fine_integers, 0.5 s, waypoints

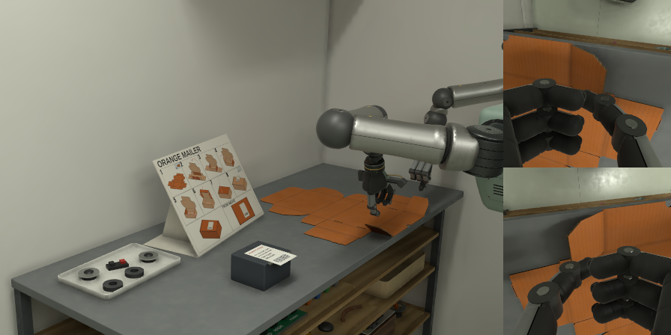R 488 -254 90, -3 26 -96, -12 96 26, 0, tips 0 1 145, 23 11 108, 0 11 109, -23 11 108. L 441 93 91, 3 -25 -97, -13 96 -26, 0, tips 0 -1 145, 23 -11 109, 0 -11 108, -23 -11 109. Base. Camera -544 1649 721, 67 -69 -27, -71 -70 2
48752,-25365,9037,1953,-30981,-4149,0,0,97,14495,2303,1080,10801,0,1148,10858,-2303,1081,10801,44098,9317,9095,-2095,30907,-4036,0,0,-72,14492,2303,-1143,10872,0,-1103,10817,-2303,-1143,10872,0,0,0

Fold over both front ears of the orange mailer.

49285,-28542,2710,1955,-30840,-4735,12,0,37,14526,2303,1091,10793,0,1166,10851,-2303,1091,10793,43653,12534,2741,-2024,30792,-4727,0,0,-73,14468,2303,-1158,10890,0,-1092,10825,-2303,-1158,10891,-14,0,-1
